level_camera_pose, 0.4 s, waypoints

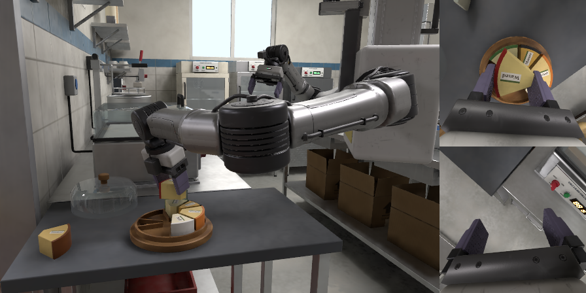R 166 42 1290, -33 82 -47, -90 -12 43, 94. L -114 254 795, 21 94 27, 79 0 -61, 56. Base. Camera 1249, 0 20 98, 100 -1 0
R542511572467582453410488543094 L471564449521594527579500439056 B500500500

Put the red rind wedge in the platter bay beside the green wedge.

R542511573467582453410488543094 L472564449521594527579500439053 B545526500
